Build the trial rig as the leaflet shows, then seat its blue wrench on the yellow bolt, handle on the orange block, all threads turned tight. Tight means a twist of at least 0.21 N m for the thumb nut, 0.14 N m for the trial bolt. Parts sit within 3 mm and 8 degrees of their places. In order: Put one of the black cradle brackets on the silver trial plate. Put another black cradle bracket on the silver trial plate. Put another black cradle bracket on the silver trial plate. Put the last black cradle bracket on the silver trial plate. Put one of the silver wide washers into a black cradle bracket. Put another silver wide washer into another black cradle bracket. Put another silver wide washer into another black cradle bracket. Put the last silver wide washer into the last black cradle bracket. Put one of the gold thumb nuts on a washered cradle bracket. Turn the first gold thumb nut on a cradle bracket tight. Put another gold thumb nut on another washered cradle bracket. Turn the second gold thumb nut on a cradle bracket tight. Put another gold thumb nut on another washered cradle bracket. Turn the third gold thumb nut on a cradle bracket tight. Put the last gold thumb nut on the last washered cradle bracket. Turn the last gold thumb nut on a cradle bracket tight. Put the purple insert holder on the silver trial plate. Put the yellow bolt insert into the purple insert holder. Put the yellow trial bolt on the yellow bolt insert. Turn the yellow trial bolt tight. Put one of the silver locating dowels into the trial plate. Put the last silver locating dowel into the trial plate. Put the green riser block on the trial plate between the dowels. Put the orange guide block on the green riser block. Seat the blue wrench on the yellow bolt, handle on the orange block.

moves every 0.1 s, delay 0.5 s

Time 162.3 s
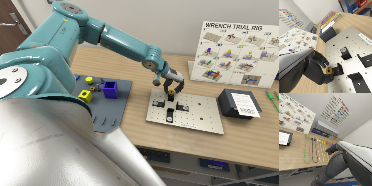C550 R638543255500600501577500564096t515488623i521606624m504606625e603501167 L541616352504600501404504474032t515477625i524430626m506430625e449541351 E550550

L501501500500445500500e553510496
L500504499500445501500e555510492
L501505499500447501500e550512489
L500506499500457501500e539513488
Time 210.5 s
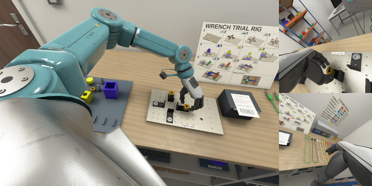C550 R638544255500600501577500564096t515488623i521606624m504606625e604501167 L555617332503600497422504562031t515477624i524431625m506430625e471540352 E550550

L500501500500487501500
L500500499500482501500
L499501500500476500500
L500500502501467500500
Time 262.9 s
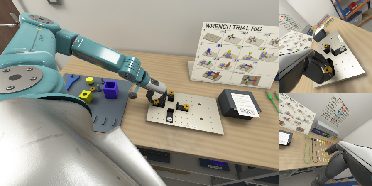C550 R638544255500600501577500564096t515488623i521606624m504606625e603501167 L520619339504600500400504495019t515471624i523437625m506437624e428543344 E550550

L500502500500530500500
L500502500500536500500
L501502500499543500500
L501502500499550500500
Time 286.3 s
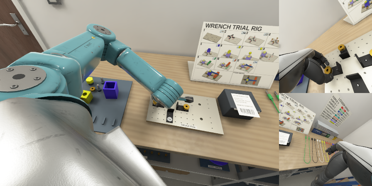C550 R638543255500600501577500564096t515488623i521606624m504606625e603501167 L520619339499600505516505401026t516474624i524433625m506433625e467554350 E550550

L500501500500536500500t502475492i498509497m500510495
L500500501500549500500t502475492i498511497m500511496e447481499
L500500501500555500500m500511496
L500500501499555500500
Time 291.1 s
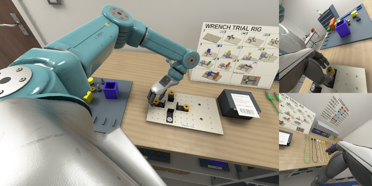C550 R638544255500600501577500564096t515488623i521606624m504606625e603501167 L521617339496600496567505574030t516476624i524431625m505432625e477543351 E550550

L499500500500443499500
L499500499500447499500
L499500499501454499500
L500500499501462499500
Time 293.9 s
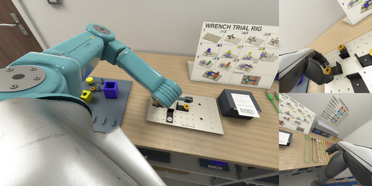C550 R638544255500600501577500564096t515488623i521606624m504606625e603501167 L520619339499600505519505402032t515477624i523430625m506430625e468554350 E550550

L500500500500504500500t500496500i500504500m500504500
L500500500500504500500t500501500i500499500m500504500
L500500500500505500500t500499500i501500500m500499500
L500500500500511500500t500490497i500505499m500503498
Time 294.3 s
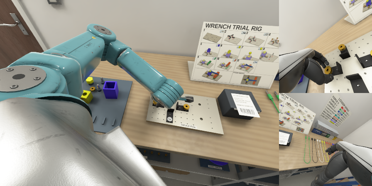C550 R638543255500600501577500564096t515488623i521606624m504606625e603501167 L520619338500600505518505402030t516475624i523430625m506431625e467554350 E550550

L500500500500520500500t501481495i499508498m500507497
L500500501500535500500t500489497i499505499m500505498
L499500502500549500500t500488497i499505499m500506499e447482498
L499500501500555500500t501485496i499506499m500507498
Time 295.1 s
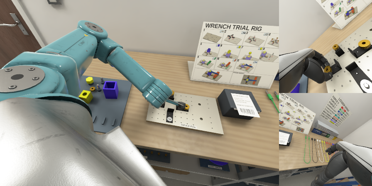C550 R638543255500600501577500564096t515488623i521606624m504606625e603501167 L520620338501600505473505404020t516471624i524436625m506435624e452549351 E550550

L500500501499533499500m500510496
L501500501499528499500
L501500500500524500500
L501500500500521500500
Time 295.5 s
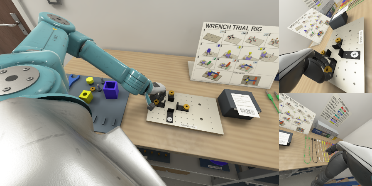C550 R638544255500600501577500564096t515488623i521606624m504606625e603501167 L520620338503600503414504450019t516470624i524436625m506436624e432544346 E550550

L501500500500520500500
L501500500500520500500
L501500500500520500500t500477491
L501500500500522500500
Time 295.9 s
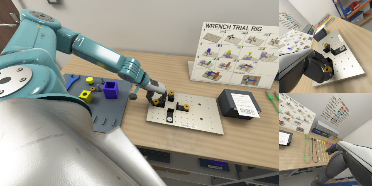C550 R638544255500600501577500564096t515488623i521606624m504606625e603501167 L520620339505600500400505494019t516470624i523436625m506436624e429541345 E550550

L501500500500526500500
L501500499500534500500
L501500499500541500500t498478492i499511496m500508497
L501500498500549501500
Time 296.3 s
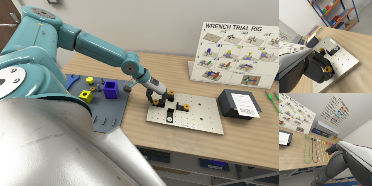C550 R638544255500600501577500564096t515488623i521606624m504606625e603501167 L520620339504600499403505523019t517470624i523436625m506436624e432540346 E550550

L501500498500555501500
L502500498500558501500m500510496e557505508
L502500498500559501500
L501499498500559501500e557502500
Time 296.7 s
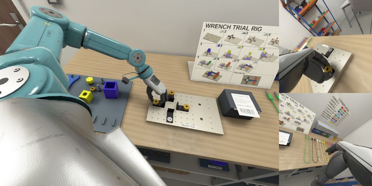C550 R638544255500600501577500564096t515488623i521606624m504606625e603501167 L520620339504600497420505560019t517470624i523435625m506436624e440542349 E550550

L501500498500558501500
L501500498500558501500e547498494
L501500497501559501500
L500500497501559501500e535491492
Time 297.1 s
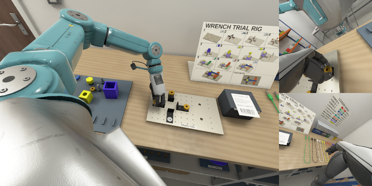C550 R638544255500600501577500564096t515488623i521606624m504606625e603501167 L520620339501600496487505599019t515470624i524436625m506436625e461544352 E550550

L500499497501557501500
L500499498501547501500e519491494
L499500498501534501500
L499499498501519501500
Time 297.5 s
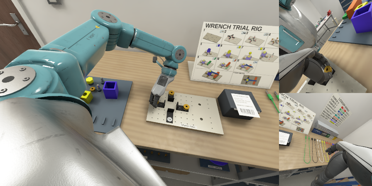C550 R638543255500600500577500564096t515488623i521606624m504606625e603501167 L520620339498600496565504576019t515470624i524436624m506436625e480543350 E550550

hold
hold
hold
L499500499500502501500t500483494i498507498m500507497
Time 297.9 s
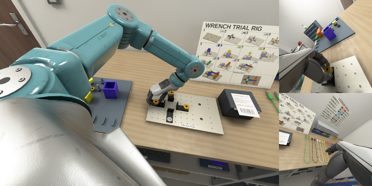C550 R638544255500600501577500564096t515488623i521606624m504606625e603501167 L521620339496600499599504512019t515470624i524436625m506436624e487540347 E550550

L499500499500503501500t500494498i499503499m500502499
L499499499501503500500t500501500i500499500m500499500
L499499499501501500500m500499500
L499497499501491501500t499501500i500498500m500498500
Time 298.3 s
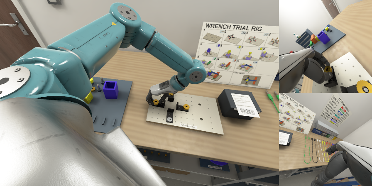C550 R638544255500600501577500564096t515488623i521606624m504606625e603501167 L521620339496600500600504502019t515470624i524436625m506436624e488540347 E550550

L500495499500478501500t499502500i500498500m500498500
L500494500500463500500t499503500i500497500m500497500e489502504
L499495501500452500500e484501505
L499497502500447500500t500501500i500499500
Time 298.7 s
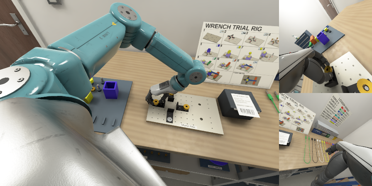C550 R638544255500600501577500564096t515488623i521606624m504606625e603501167 L521620339496600500600504499023t516472624i524435625m506435625e488540347 E550550

L499498501500446500500t500501500m500499500
L499500500500447501500t500501500i500499500m500498500e465504507
L500500501500447500500
L500500501500446500500e454499504
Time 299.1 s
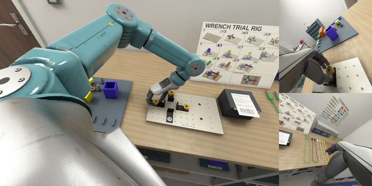C550 R638544255500600501577500564096t515488623i521606624m504606625e603501167 L520618338496600498588505547028t515475624i524432625m506432625e484540349 E550550

L499500500500446500500
L498500499500447499500
L499500499500447499500e448496494
L499500500500448499500
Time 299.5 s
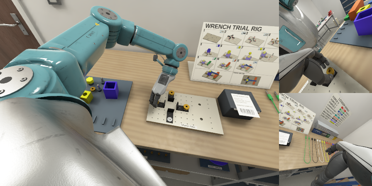C550 R638544255500600501577500564096t515488623i521606624m504606625e603501167 L520617339498600496528505596030t515476624i524431625m506430625e469542352 E550550

L499500500500452499500
L499500499500459500500
L500500499500466500500
L500500499500472499500
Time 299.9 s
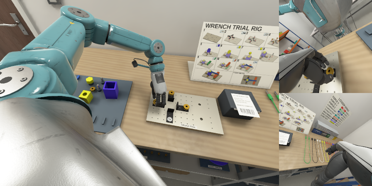C550 R638543255500600501577500564096t515488623i521606624m504606625e603501167 L520617339502600496451504587031t515476624i524430625m506430625e448541351 E550550

L500500499500477499500
L500500499500480500500
L500500500500481500500
L500502500500481500500
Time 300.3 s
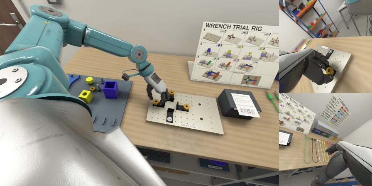C550 R638543255500600501577500564096t515488623i521606624m504606625e603501167 L520617339503600498410504542031t515476624i524430625m506430625e434540347 E550550

L500504500500482500500
L501505500500485500500
L501505500501488499500
L500503500501493499500
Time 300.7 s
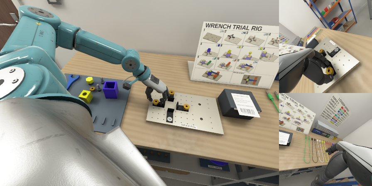C550 R638543255500600501577500564096t515488623i521606624m504606625e603501167 L520617339505600499401505513031t515476624i524430625m506430625e429540345 E550550

L500501501500497500500i499499501m501500501
hold
L500501500
Li500499500
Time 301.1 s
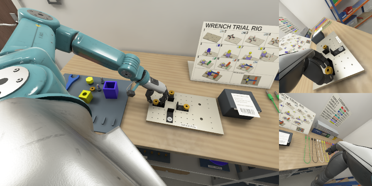C550 R638543255500600501577500564096t515488623i521606624m504606625e603501167 L520619338505600500401505490031t515476624i524431625m506430625e429542344 E550550

Lt500498501i500503500m500503500
L500501500500502500500t500492501i501506500m500509500
L500501500500503500500t500490500m500506500
L500500500500503500500t500494500i500506500m500506500
L500500500500503500500t500496499i500502500m500502499
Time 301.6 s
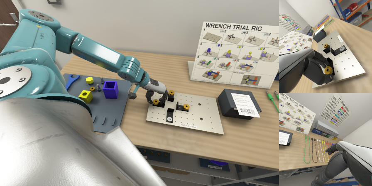C550 R638543255500600501577500564096t515488623i521606624m504606625e603501167 L520619339505600500401505488031t515476624i523430626m507430626e428542344 E550550

L500500500500504500500t501483495i499508497m499509496
L500500500500504500500t503471489i498513495m499514493
L500500500500504500500t503466486i497516494m499517492
L501499500500506500500
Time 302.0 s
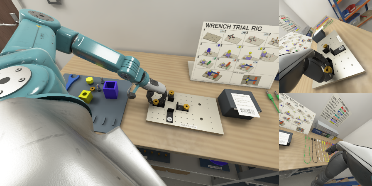C550 R638543255500600501577500564096t515488623i521606624m504606625e603501167 L520619338505600500401505491022t515472625i524435626m507435626e429542344 E550550

L500500500500509500500i497516494
L500500500500512500500t502473490i498513496m499514495
L500500500500515500500t501477492i498511497m499512496
L500500500500518500500t501478492
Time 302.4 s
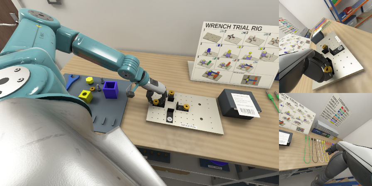C550 R638543255500600501577500564096t515488623i521606624m504606625e603501167 L520620339505600500400505497019t516470625i524437625m506436625e429541344 E550550

L500500500500520500500i498510497m500511495
L501500500500522500500t501480493
L500500499500526501500
L500500499500531501500t499477492i498512496
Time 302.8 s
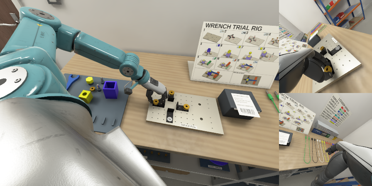C550 R638543255500600501577500564096t515488623i521606624m504606625e603501167 L520620339505600499401505513019t516470625i524436625m506436626e430541345 E550550

L500500498499539500500t499474490i498514495m500512494
L500500498500546500500t499471489i498516495m500513494
L501500498500551501500i498515495
L501500499500554501500t502470488m499515493
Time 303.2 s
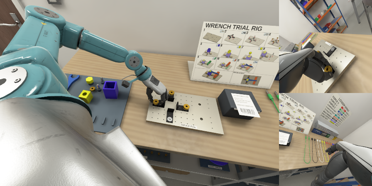C550 R638543255500600501577500564096t515488623i521606624m504606625e603501167 L520619339504600498410505544019t517470625i524436626m506437626e434541347 E550550

L501500499500555500500t502471488i497513495e553502504
L501500498500554500500t502472489i497512496m499514494
L500499498501554501500
L500499498501555501500e546498495
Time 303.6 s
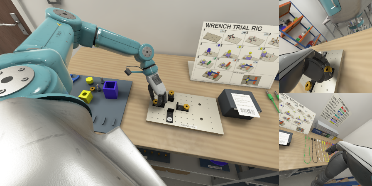C550 R638543255500600501577500564096t515488623i521606624m504606625e603501167 L520620339503600496454505589018t515470625i525437625m506437626e448543351 E550550

L500500498501555501500
L500499498501553500500m501511495e535491493
L500499499501544500500
L500499499501532501500t497471489
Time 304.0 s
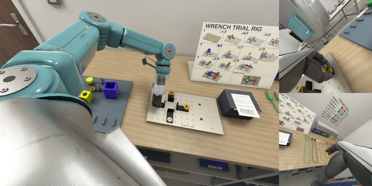C550 R638544255500600501577500564096t515488623i521606624m504606625e603501167 L520620339499600495531505595019t516471625i524437625m505438625e469545351 E550550

L499499500501518501500
hold
Lt495472489
hold
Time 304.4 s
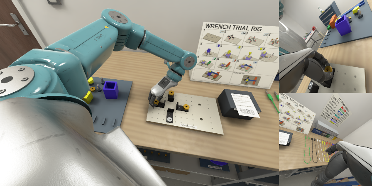C550 R638544255500600501577500564096t515488623i521606624m504606625e603501167 L520620339496600497587505550018t519471625i524437626m506439625e483543349 E550550

Lt496479493i499510497m499507497
L499499500500497500500t498493498i500503499m500503499
L499499500500495500500t500501500i500499500m500499500
L499500500501493500500t500501500i499499500
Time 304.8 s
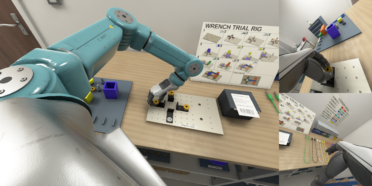C550 R638544255500600501577500564096t515488623i521606624m504606625e603501167 L520620338495600498593505536019t519471625i524437626m507439625e485543348 E550550

L500499501501491500500t500501500i499498500m500498500
L500497501501485500500t499501500i500497500m500497500e494497502
L500496501501475500500t499504500i500494500m500493500
L499495501500461500500t497504499
L499495501500448500500t497502499i500497500e464500507
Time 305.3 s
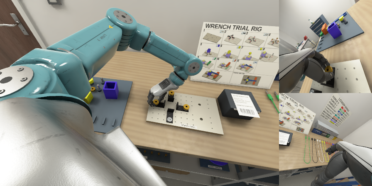C550 R638544255500600501577500564096t515488623i521606624m504606625e603501167 L520620338495600498591505542023t520474625i524435626m506437625e485543348 E550550

L499499501500442500500e457499507
L500503501500443500500t498499500
L499505500500453500500
L499505500500466499500e468500500
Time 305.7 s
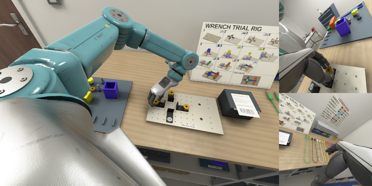C550 R638544255500600501577500564096t515488623i521606624m504606625e603501167 L520618339496600497569505572031t519477625i523430626m506431625e479543350 E550550

L500503500500481499500
L500501500
hold
hold
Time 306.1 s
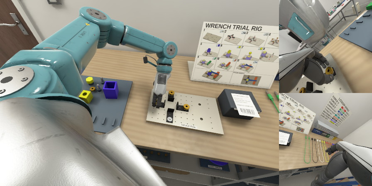C550 R638543255500600501577500564096t515488623i521606624m504606625e603501167 L520619339499600495498505600032t516477624i523429626m506430625e461543352 E550550

L500500500500502500500t500497500i500504500m500503500
L500500500500503500500t500492500i500510500m500509500
L500500500500504500500t500497499i500503499m500502499
L500500500500504500500t501485496i499506498m500506497
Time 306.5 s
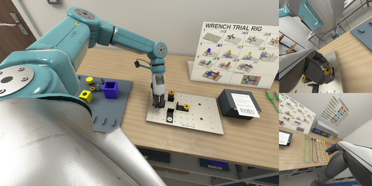C550 R638544255500600501577500564096t515488623i521606624m504606625e603501167 L520620339501600495481505598032t515477624i523429626m506430625e457543352 E550550

L501500500500504500500t503472490i498511496m499510495
L501500499500504500500t504463484i498517494m499516493
L501499499500508500500
L501499499500513500500t504464484i498518494m500516493
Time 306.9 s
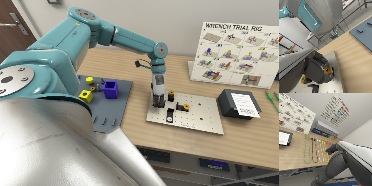C550 R638544255500600501577500564096t515488623i521606624m504606625e603501167 L520620339501600495484505599023t515474625i524436626m506435625e458543352 E550550

L500500498500524500500
L500500498500532500500i497518493e531499499
L499500499499530501500t500464483
L499499499500523501500
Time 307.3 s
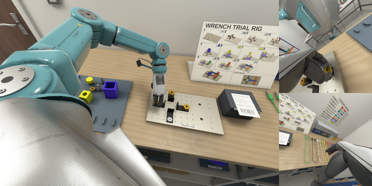C550 R638543255500600501577500564096t515488623i521606624m504606625e603501167 L520620339500600496492504600019t516470624i524437625m506437624e460543352 E550550

L498499499500513500500t496465484
L498499500500506500500
Lt494465484m499513494
hold
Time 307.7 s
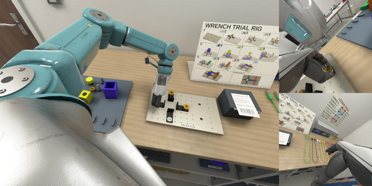C550 R638544255500600501577500564096t515488623i521606624m504606625e603501167 L521620339499600495530505595018t522470624i524436625m507438624e470543351 E550550

hold
L498500499500507500500t493465484
L498500499500513500500
L499500500499511501500t492466484i498518493m500512494
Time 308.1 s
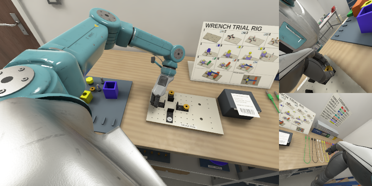C550 R638543255500600501577500564096t515488623i521606624m504606625e603501167 L521620339498600496540504591017t522470624i524436625m506439624e473543351 E550550

hold
hold
L498499499500508500500t491466485i497517494
L499499499500513500500
L499500499500511500500t490466485m500512495
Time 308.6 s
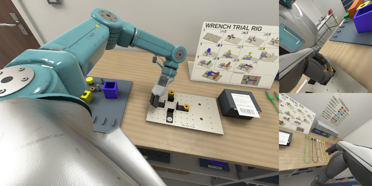C550 R638544255500600501577500564096t515488623i521606624m504606625e603501167 L520620339498600496550504587017t522470624i524437625m505439624e475544351 E550550

hold
Lt489468485i497516494m501511495
Lt488468486
Lt488469486
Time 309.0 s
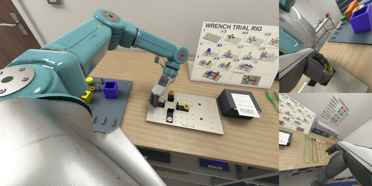C550 R638543255500600501577500564096t515488623i521606624m504606625e603501167 L520620339497600496556505583017t521470624i525437625m505439624e477544350 E550550

Li496515494
Lt495477491i497511496m500509496
L499500499500498500500t497492498i499504499m500503499
L499500499500495500500t501500500i501500500m499500500
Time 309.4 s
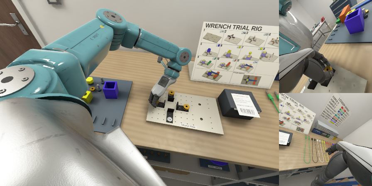C550 R638543255500600501577500564096t515488623i521606624m504606625e603501167 L521620339497600496561505579017t521469624i525437625m505438624e478544350 E550550

L499500499500494500500t500501500i501499500m500499500
L499500499500494500500t500501500i500498500m500498500e498497501
L500500500500496500500t499501500i500497500m501497500
L500500500500497500500t498504499i500494500m501493500
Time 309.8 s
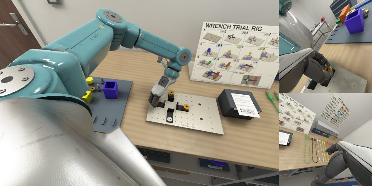C550 R638543255500600501577500564096t515488623i521606624m504606625e603501167 L520620339497600496561505579018t520470624i525437625m505438624e477544350 E550550

Lt496506499i499495500m501493500
Lt495505500i499496500m501495501
Lt496502501
hold
